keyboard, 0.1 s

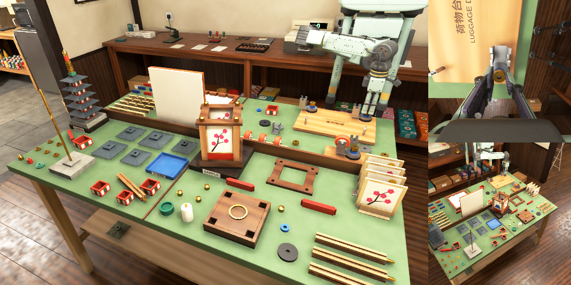R 639 568 1052, 0 100 0, 43 0 90, 24. Base. Camera 642, -3 56 83, 100 5 0

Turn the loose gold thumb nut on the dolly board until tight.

> s1 e1 x13
